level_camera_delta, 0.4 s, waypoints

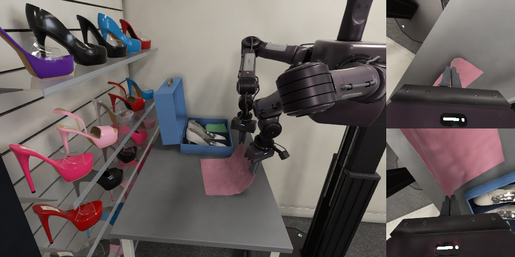R 252 509 960, 3 100 6, -90 0 43, 2. L 250 509 722, -9 99 15, -85 0 -52, 2. Base. Camera 629, 1 42 91, 100 -2 0

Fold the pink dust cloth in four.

R494500500500499500498 L496500500499500500498 B500500500
